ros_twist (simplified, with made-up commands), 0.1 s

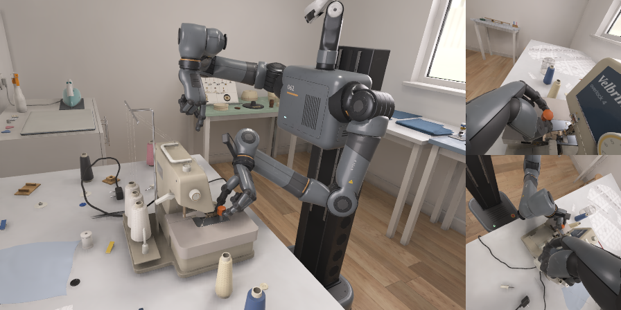R 520 -89 1068, 22 -52 -83, -16 82 -55, 0, tips 35 77 95, 30 110 121, 6 40 65, -13 38 60. L 509 167 865, 72 6 -69, 21 -97 15, 6, tips 17 -31 123, 25 -62 125, 6 -45 64, -14 -43 56. Base. Camera 849 767 1312, -47 -79 -38, -87 49 6

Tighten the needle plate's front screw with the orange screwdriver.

right_twist: {linear: {x: 0.000, y: 0.000, z: 0.000}, angular: {x: 0.00, y: 0.00, z: 0.00}}
right_gripper: {position: 0.000}
right_thumb: {thumb_x: 0.000, thumb_y: 0.000, thumb_z: 0.000}
right_index: {index_x: 0.000, index_y: 0.000, index_z: 0.000}
right_middle: {middle_x: 0.000, middle_y: 0.000, middle_z: 0.000}
right_ring: {ring_x: 0.000, ring_y: 0.000, ring_z: 0.000}
left_twist: {linear: {x: -0.005, y: -0.002, z: -0.003}, angular: {x: 0.00, y: 0.00, z: 0.00}}
left_gripper: {position: 0.000}
left_thumb: {thumb_x: 0.000, thumb_y: 0.000, thumb_z: 0.000}
left_index: {index_x: 0.000, index_y: 0.000, index_z: 0.000}
left_middle: {middle_x: 0.000, middle_y: 0.000, middle_z: 0.000}
left_ring: {ring_x: 0.000, ring_y: 0.000, ring_z: 0.000}
cmd_vel: {linear: {x: 0.000, y: 0.000}, angular: {z: 0.00}}
